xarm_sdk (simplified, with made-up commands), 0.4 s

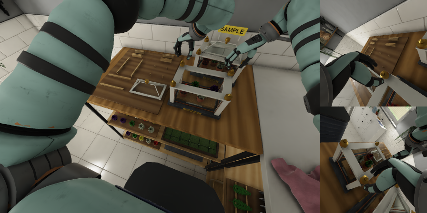R 629 -117 182, 1 0 -100, -31 95 0, 36, tips 12 15 105, 18 63 105, 4 64 105. L 633 103 193, 0 0 -100, -39 -92 0, 36, tips 13 -15 105, 20 -63 106, 5 -63 105. Base. Head 20 47. Camera 159 26 492, 50 24 -83, 34 -94 -6
right.set_servo_cartesian([629.5, -116.8, 181.8, -179.7, 0.3, -161.8])
right.set_gripper_position(376)
right.move_thumb(12.4, 15.2, 104.6)
right.move_index(17.8, 63.4, 105.1)
right.move_middle(3.6, 63.6, 105.1)
left.set_servo_cartesian([633.4, 103.2, 192.9, 179.9, 0.0, -23.1])
left.set_gripper_position(378)
left.move_thumb(12.6, -14.7, 104.8)
left.move_index(19.9, -63.0, 105.6)
left.move_middle(5.2, -63.3, 105.5)
base.move(0.0, 0.0, 0.0)
head.move(20.1, 47.0)

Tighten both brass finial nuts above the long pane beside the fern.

right.set_servo_cartesian([628.3, -116.1, 182.4, -179.7, 0.3, -161.8])
right.move_thumb(12.6, 15.1, 104.6)
right.move_middle(3.6, 63.3, 105.1)
left.set_servo_cartesian([634.9, 104.0, 182.4, 180.0, 0.0, -19.6])
left.set_gripper_position(380)
left.move_thumb(12.8, -14.4, 104.5)
left.move_index(19.9, -63.2, 105.6)
left.move_middle(5.1, -63.3, 105.8)
base.move(-0.1, 0.0, 0.0)
head.move(20.0, 47.0)
